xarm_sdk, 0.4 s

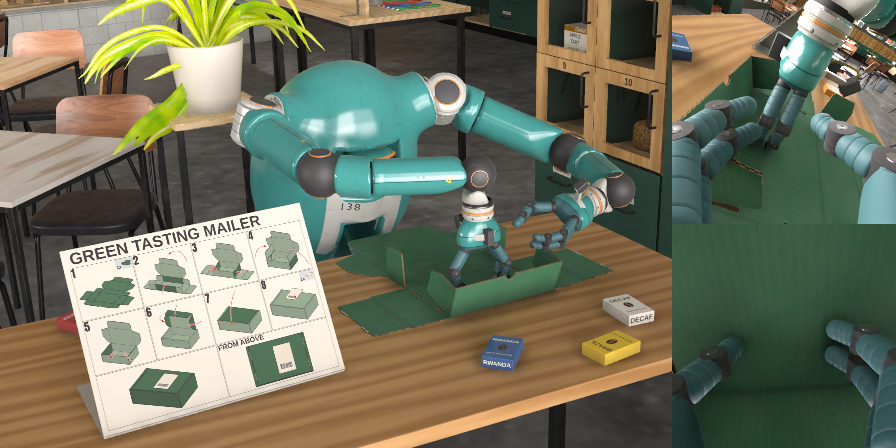R 564 30 799, 1 1 -100, -1 100 1, 66, tips 0 -42 145, 12 41 147, -12 41 147. L 566 146 894, 6 -98 -17, -92 -12 38, 41, tips 0 30 145, 12 -29 147, -12 -26 146. Base. Camera 2121 -964 1608, -86 38 -34, 42 90 -5
right.set_servo_cartesian([563.7, 30.4, 799.2, 179.4, 0.3, -179.5])
right.set_gripper_position(447)
right.move_thumb(0.0, -42.2, 145.5)
right.move_index(11.5, 41.1, 146.5)
right.move_middle(-11.5, 41.3, 146.7)
left.set_servo_cartesian([566.3, 146.2, 894.4, 113.8, -65.2, -18.4])
left.set_gripper_position(276)
left.move_thumb(0.0, 30.3, 145.0)
left.move_index(11.5, -29.4, 146.9)
left.move_middle(-11.5, -26.1, 146.4)
base.move(0.0, 0.0, 0.0)

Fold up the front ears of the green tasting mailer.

right.set_servo_cartesian([564.2, 29.2, 790.2, 179.5, 0.1, -179.7])
right.set_gripper_position(440)
right.move_thumb(0.0, -40.9, 146.0)
right.move_index(11.5, 41.3, 146.8)
right.move_middle(-11.5, 41.9, 146.8)
left.set_servo_cartesian([548.9, 148.8, 880.3, 111.9, -68.1, -20.5])
left.set_gripper_position(277)
left.move_thumb(0.0, 30.6, 145.1)
left.move_index(11.5, -29.5, 146.1)
left.move_middle(-11.5, -26.4, 146.3)
base.move(0.0, 0.1, 0.0)
